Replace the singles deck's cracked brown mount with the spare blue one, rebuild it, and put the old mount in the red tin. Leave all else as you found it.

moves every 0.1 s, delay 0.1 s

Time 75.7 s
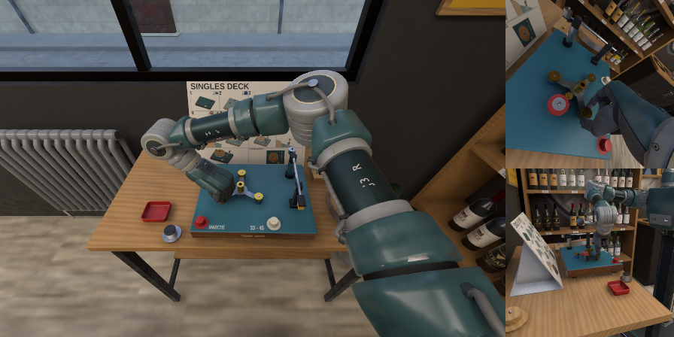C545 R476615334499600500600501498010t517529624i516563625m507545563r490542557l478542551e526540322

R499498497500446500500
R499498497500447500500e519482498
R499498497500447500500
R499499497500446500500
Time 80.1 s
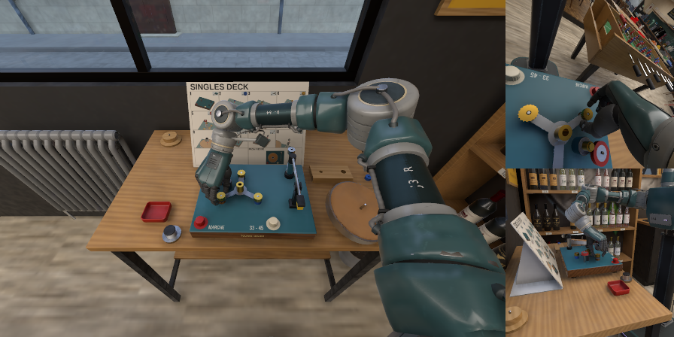C545 R475615334500600499454499411018t515523624i516570625m506543574r490541566l479539559e552545323

R500500499
hold
hold
Rt500504500i499497500
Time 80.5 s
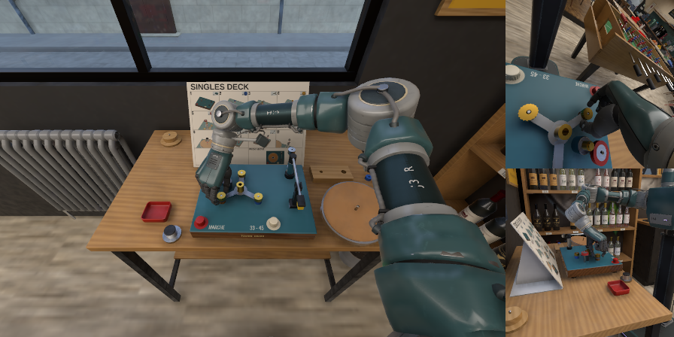C545 R475615335500600500454500411018t515523624i516570625m506543574r490541566l479539559e553545323

Rt500505500i499496500
hold
Rt500499500i500496500
Rt500503499i500498499
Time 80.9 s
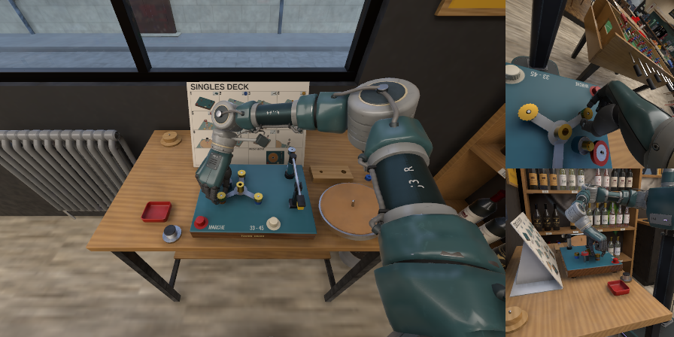C545 R475615335500600500454500411013t515527625i515567625m506543574r490541566l479539559e552545323

Rt500508498i501494498m500500498r500500499l500500499
Rt501514497i502489497m500500497r500500497l501500497
Rt502515496i502488497m500500497
R499499498500492500500m500500497r500500497l501501497
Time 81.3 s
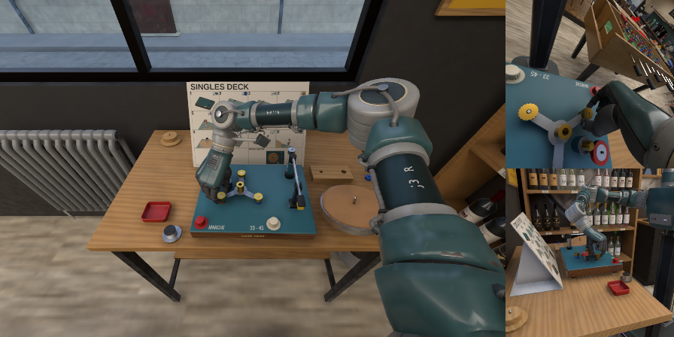C545 R475615335500600500454500411010t515528624i516563624m506544572r490541564l479539558e552545323

R499499498500472500500t501512497i501491497m500500497r500500497l501500498
R499499498500455500500t501510498i501492498m500500497l500500498
R499499498500448499500t500511497i501491497m500500497r500500497l500500498
R499499498500446499500t500513496i502490497m500500497l500500498
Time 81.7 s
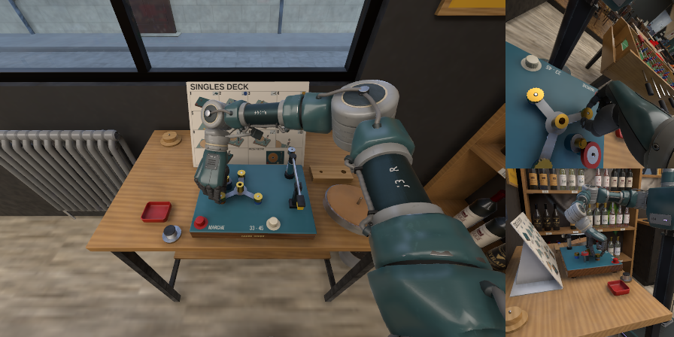C545 R475615334499600500498500400010t516528624i515563625m506544568r490540560l479540555e539547324

R499499498500446499500t500514496i502489497m500500497r500501497l500501498
R499498498500446499500m500500497l500501498
R499498498500446499500
R499498498500447499500t499513497m500501498r500501499l500501499e482489496
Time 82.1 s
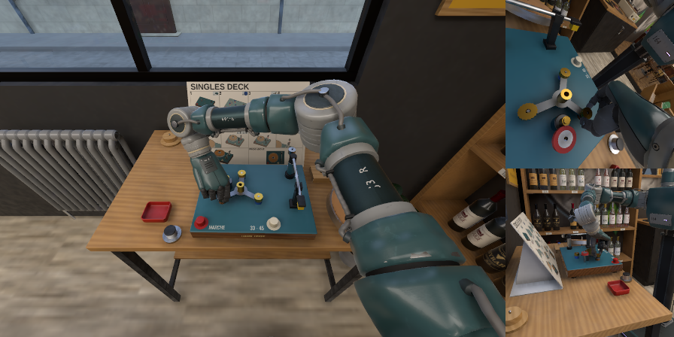C545 R475615334499600500570500428010t517529624i516563625m507544564r490541557l478541552e527545323

R499498498500447500500
R499498498500446500500
R499498498500446500500t498513496r499501499
R499499497500446499500
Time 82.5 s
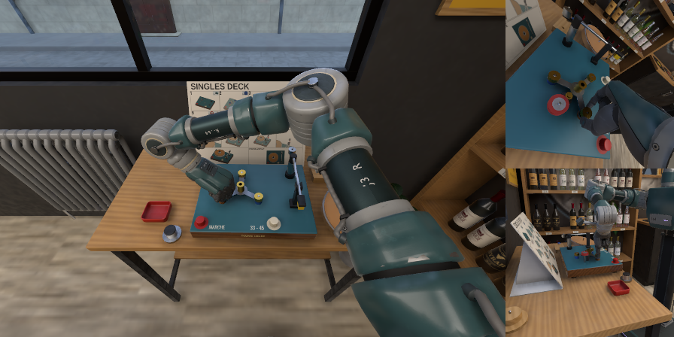C545 R476615334499600500600501498010t517529624i516564625m507545563r490542557l478541552e526540322

R499499497500446500500e514482498
R499498498500446500500
R500498498500446500500t497511497i502486496l500500499
R500499498500446500500
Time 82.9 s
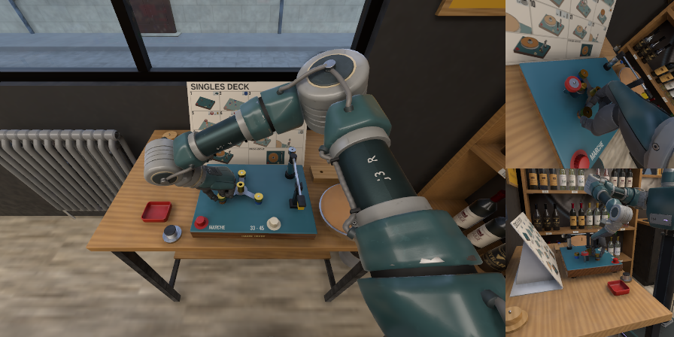C545 R476615334500600499572500569009t517530624i516565625m507545563r490543556l478542551e534533322

R500499497500447501500
R500499497500447501500e544490494
R500499497500446500500
R500499497500446500500
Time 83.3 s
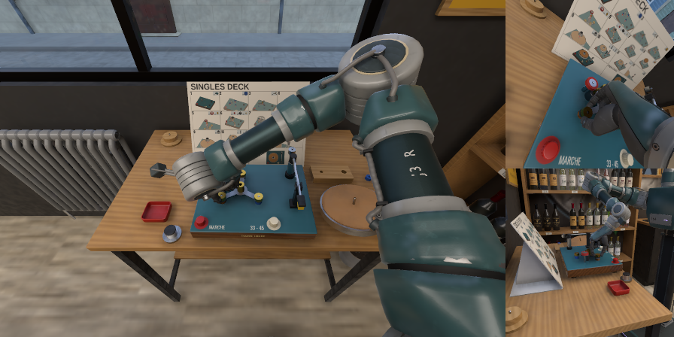C545 R476615335500600500503500600009t516530624i516565625m507545563r490543556l478542551e551529320

R500499497499446501500
R500499497500454501500
R500499497500474501500
R500499498500491501500
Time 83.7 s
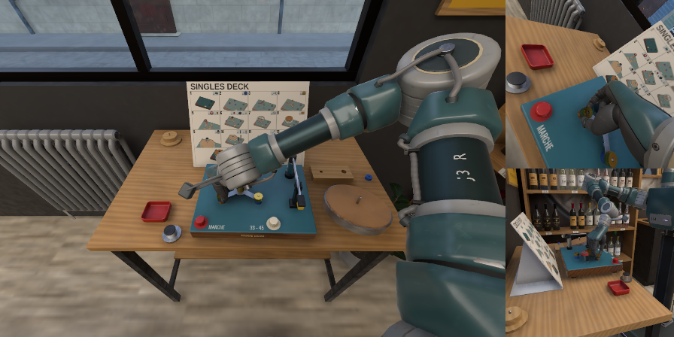C545 R475615335500600500438500579009t515531624i516565625m507545563r490543556l478542551e565529316

hold
hold
hold
R500499497500505500500t500506498i501491497e496498501
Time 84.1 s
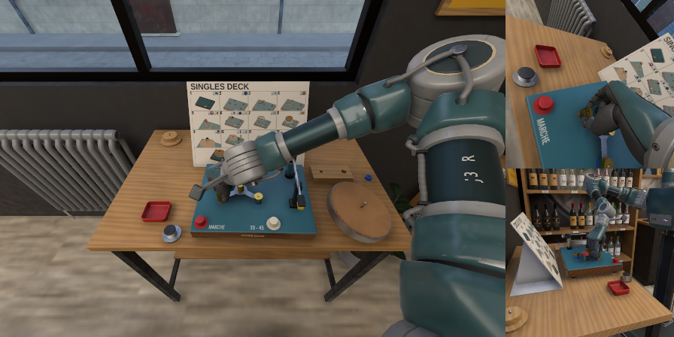C545 R475615335500600500436500577009t515530624i516565625m507545563r490543556l478542551e566529316

R500499497500512500500t500501500i500499500e491497502
R500499498499528500500t500499500i500501500
R500499498499544500500t500498500i500501500
R499500498500551499500t500497500i500501500e455502512
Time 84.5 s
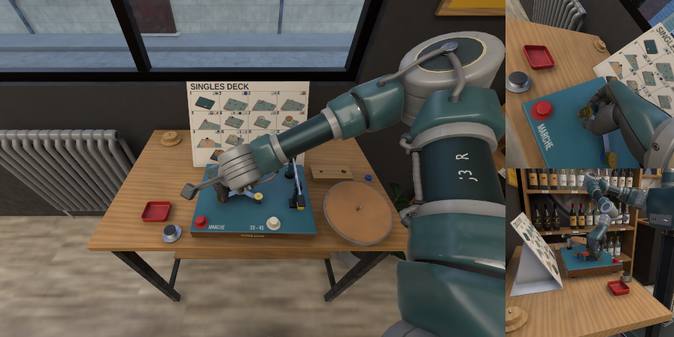C545 R475614335499600499461500592012t515530624i515568626m507545563r490543556l478542551e558529319

R498500499501552499500t500497500i500501500
R498499499501552499500t500497500i500502500
R499499499501552499500e455506504
R499500499500552499500t500498500i500500499m500499503r500499502l501499502
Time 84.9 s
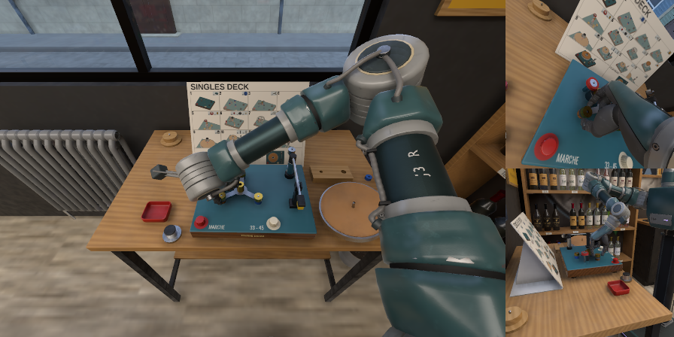C545 R476615334499600500535501594016t514526624i515570626m507545563r490543556l478542551e539531322

R499500499500552500500t501498500m500499507r500499504l500499503
R499500499500553500500m500498507l501498506
R499499499501552499500m500500506r500499506l500500504
R499500499500552499500m500500505l501500502
